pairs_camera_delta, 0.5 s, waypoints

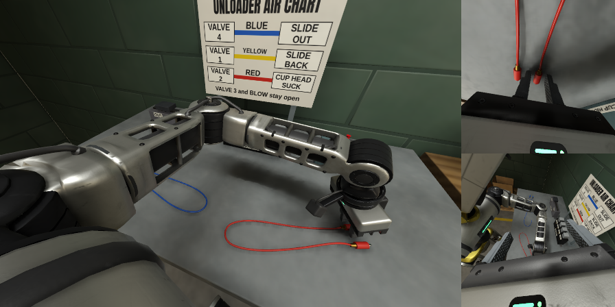R 255 -134 15, -76 6 64, 28 -87 41, 110. L 280 168 380, 33 73 60, 1 -63 77, 28. Base. Head 35 39. Camera 388, 0 -77 -63

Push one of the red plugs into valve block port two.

L: position x=+1 y=+2 z=+1 rotation rx=+0.0 ry=-0.1 rz=-0.1 grip=-28 | base forward=+0 left=+0 turn_left=+0.0
